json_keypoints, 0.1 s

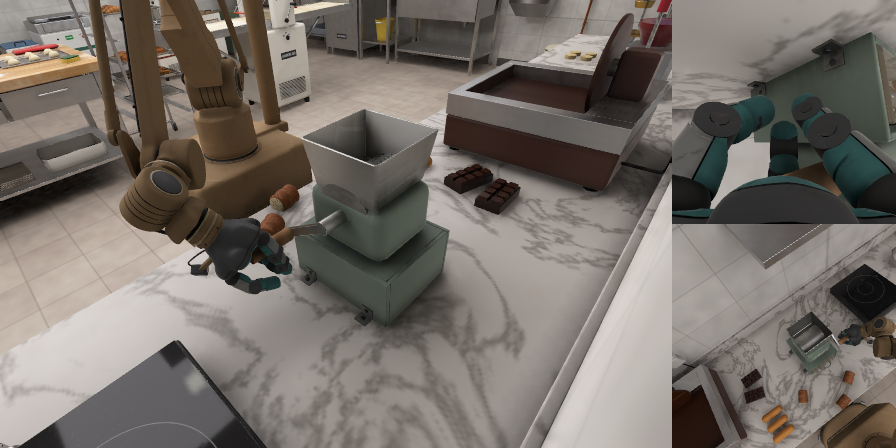R 523 -228 80, 47 50 -72, -27 86 42, 14, tips 0 -19 120, 16 9 123, -13 7 121. Camera 927 -460 514, -58 55 -61, 72 70 -6
{"arm": {"points": [466.0, -288.2, 167.1, 527.3, -242.4, 73.1, 518.1, -213.2, 87.4], "thumb": [0.0, -19.2, 119.7], "index": [15.6, 9.0, 123.1], "middle": [-12.7, 7.3, 121.4]}}

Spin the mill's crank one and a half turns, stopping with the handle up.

{"arm": {"points": [512.2, -286.8, 135.2, 573.0, -241.5, 40.6, 563.7, -211.8, 55.1], "thumb": [0.0, -19.0, 119.6], "index": [15.3, 9.1, 123.1], "middle": [-14.7, 8.3, 122.4]}}
